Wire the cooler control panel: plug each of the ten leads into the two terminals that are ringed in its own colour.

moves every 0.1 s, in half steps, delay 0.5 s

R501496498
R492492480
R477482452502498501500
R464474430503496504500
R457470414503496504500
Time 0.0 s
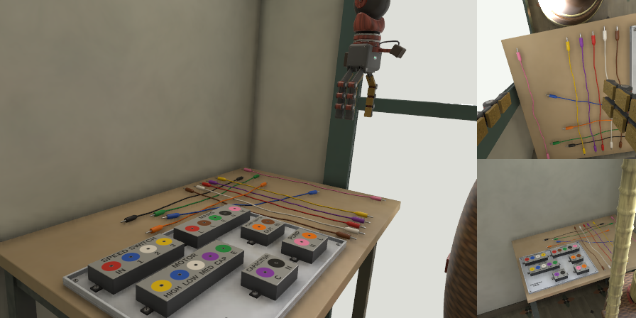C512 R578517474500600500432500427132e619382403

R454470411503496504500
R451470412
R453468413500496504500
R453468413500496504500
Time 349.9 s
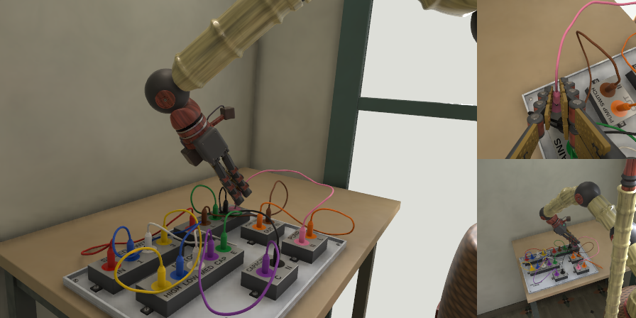C512 R503559437550581532554500416010e551444394

R500498500497500494500
R500498504496500487500
R503504504497500489500
R505510503
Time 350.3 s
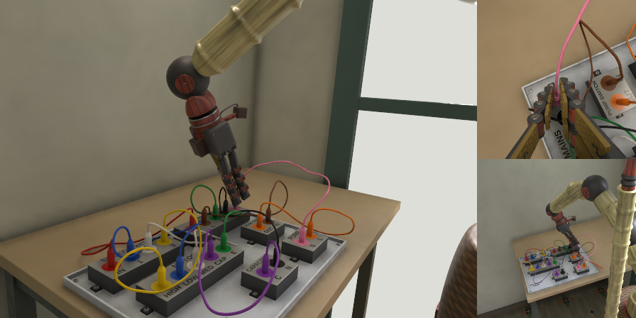C512 R502560437538589524555500416010e558436396

R508512502
R508516502
hold
hold
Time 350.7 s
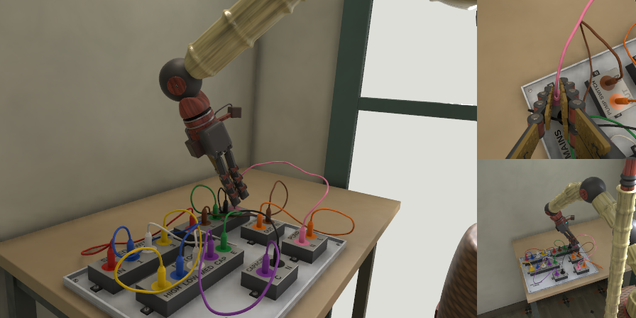C512 R501560437543587522554494416009e555439397

hold
hold
hold
R507514504
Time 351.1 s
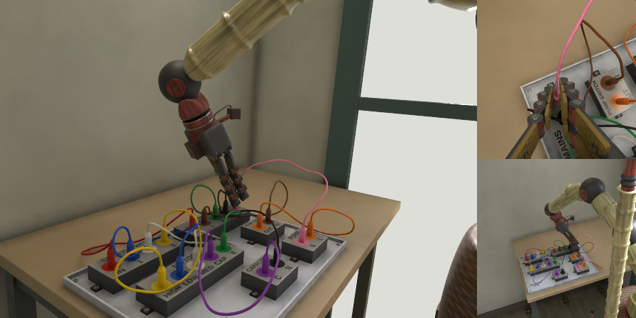C512 R502561437543588522554495416009e554440397

R507516504
hold
R508518502
hold
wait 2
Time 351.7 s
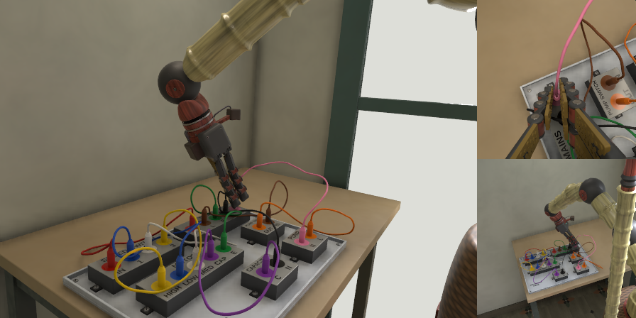C512 R502561437543587522554494416009e554441397

R505506503
R505496503
hold
R505494503
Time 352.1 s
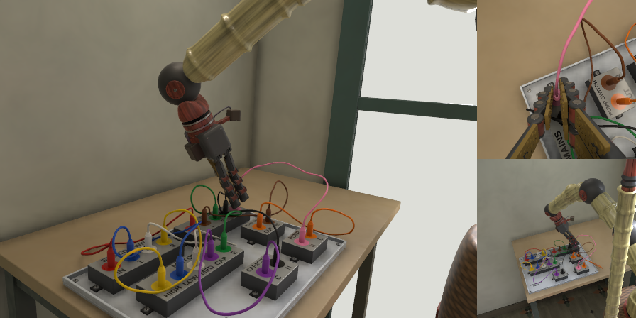C512 R502562437543587522554494416009e554441397

hold
hold
R504494502500500500512
hold
hold
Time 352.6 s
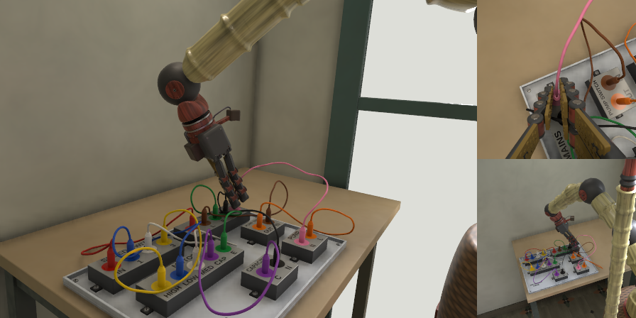C512 R502562437543587522554494416009e554441397

hold
hold
hold
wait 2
R499496497
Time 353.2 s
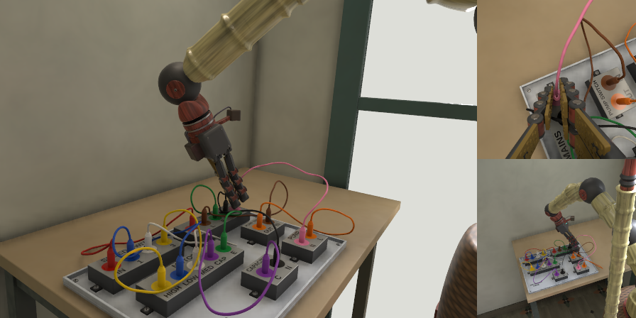C512 R502562437543587522554494416011e555440397

R492494494
R490494493
hold
hold
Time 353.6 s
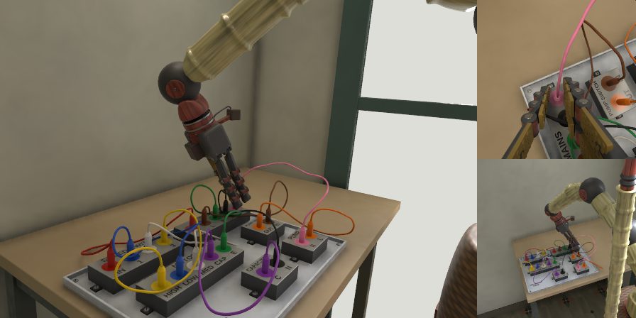C512 R502561437543587522554494416022e555440397

hold
hold
R509464505
R516428508499500502500
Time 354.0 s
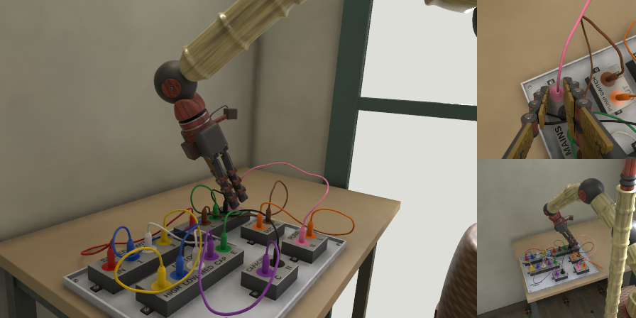C512 R500561436543587522554494416022e554441397

R517404502493506514500
R514400491483512527540
R514404482478516538540
R517418473476520542540
R522434453480530539540
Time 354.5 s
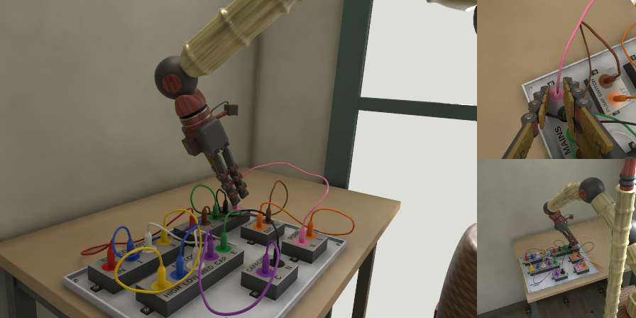C512 R501556437543587522554494416022e555440396

R526446432486538536540
R530458412491542529540
R534466400494546524540
R535474394498548521540
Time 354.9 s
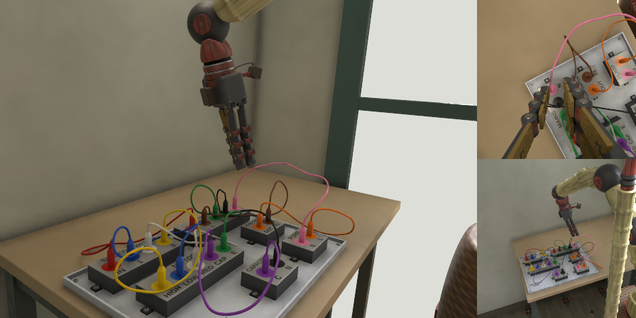C512 R504536434524597508548496412022e572423396

R535478394499548520540
R535478394501548521540
R535478394502546519540
R534478396504544518540
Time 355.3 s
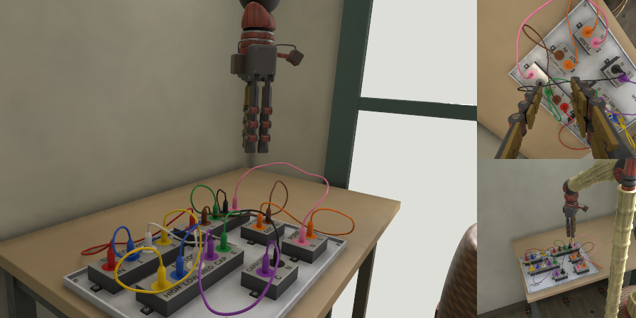C512 R509526418498600497522497402050e595409389

R529480400505542516540
R526482406506540514533
R525482412507540513500
R523484426505532512500
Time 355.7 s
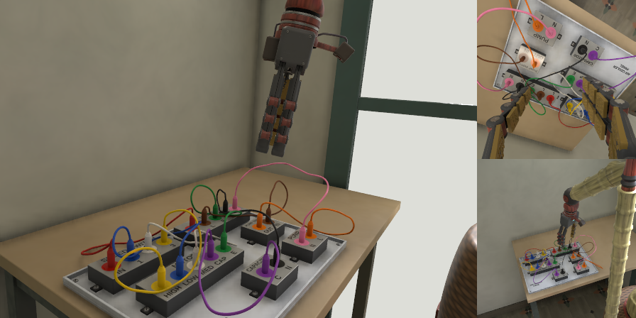C512 R516521395481598501485499401085e615401377

R517486446503524508500
R511492470500514504500
hold
hold
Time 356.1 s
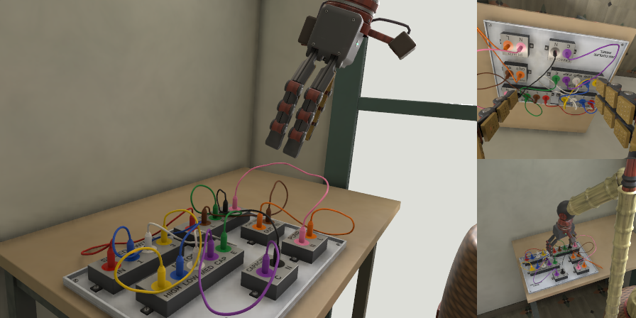C512 R522517373472595515455500411120e631399372

R502496501
R503496499500500500500
hold
hold
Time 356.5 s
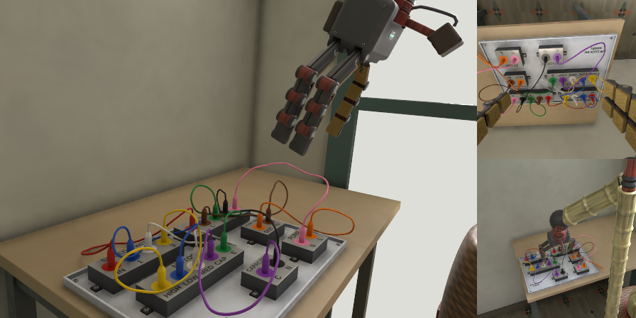C512 R525516363469593522442500419132e634399371

hold
hold
hold
hold
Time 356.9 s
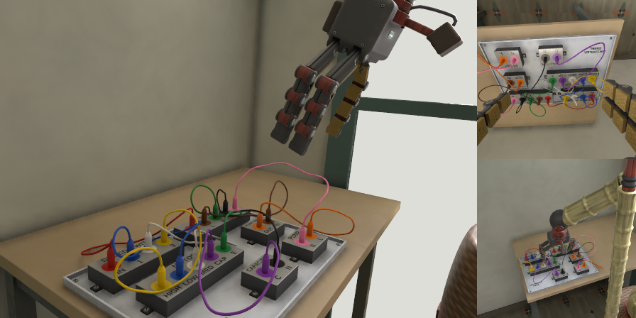C512 R524516363470593522442500419132e634399371

hold
hold
hold
hold
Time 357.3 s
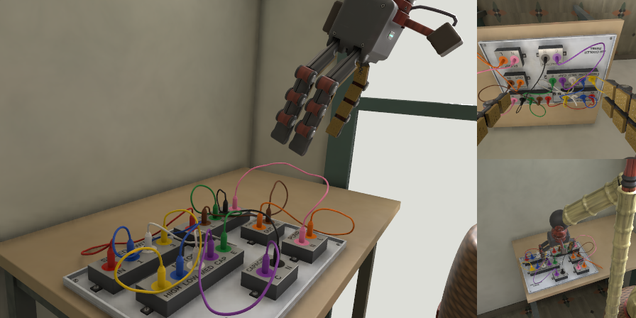C512 R524516363470593522442500419132e634399371

hold
hold
hold
hold
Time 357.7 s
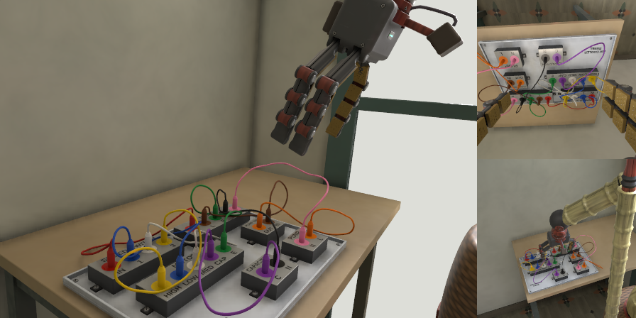C512 R524516363470593522442500419132e634399371

done
